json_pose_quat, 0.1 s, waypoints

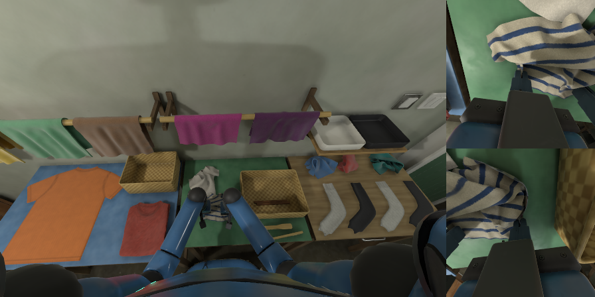R 382 -54 793, 0 0 -100, 0 -100 0, 2. L 391 87 793, 0 0 -100, 0 -100 0, 2. Base. Head -3 52. Camera 105 -4 1684, 62 -3 -78, -5 -100 0
{"right": {"position": [0.382, -0.054, 0.793], "rotation": [0.001, -1.000, 0.001, -0.002], "gripper": 0.002}, "left": {"position": [0.391, 0.087, 0.793], "rotation": [0.002, -1.000, 0.000, 0.001], "gripper": 0.002}, "base": [0.000, 0.000, 0.000], "head": [-0.053, 0.900]}

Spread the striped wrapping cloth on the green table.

{"right": {"position": [0.384, -0.054, 0.839], "rotation": [0.001, -1.000, -0.001, -0.001], "gripper": 0.005}, "left": {"position": [0.392, 0.095, 0.839], "rotation": [-0.001, -1.000, -0.002, 0.001], "gripper": 0.005}}
